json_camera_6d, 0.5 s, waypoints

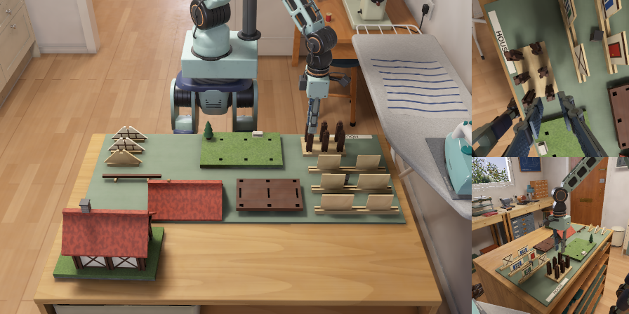R 237 -105 1548, 1 77 64, -2 64 -77, 31. Base. Camera 1069, 0 -75 -66
{"arm": {"position": [0.237, -0.105, 1.548], "rotation": [1.000, 0.008, -0.021, -0.021, 0.643, -0.765], "gripper": 0.031}, "base": [0.000, 0.000, 0.000]}

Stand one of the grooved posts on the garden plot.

{"arm": {"position": [0.238, -0.071, 1.578], "rotation": [1.000, 0.005, -0.024, -0.022, 0.643, -0.766], "gripper": 0.031}, "base": [0.000, 0.000, 0.000]}
